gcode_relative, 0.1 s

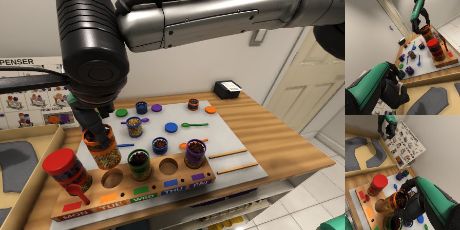R 378 79 219, 0 1 -100, 87 50 0, 48, tips 14 14 124, 24 77 125, 6 78 125, -10 43 56, -22 42 51. L 493 390 211, 8 -23 -97, -35 90 -24, 10, tips 18 -29 106, 18 -65 108, 6 -43 74, -10 -40 66, -21 -39 60. Base. Head -14 31. Camera 146 -21 438, 75 -21 -62, -24 -97 3

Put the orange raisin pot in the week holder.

T1 G91 G1 X-1.8 Y1.4 Z-14.5 A0.0 B0.0 C0.0 S33.4
T2 G91 G1 X0.0 Y0.0 Z0.0 A0.0 B0.0 C0.0 S9.9
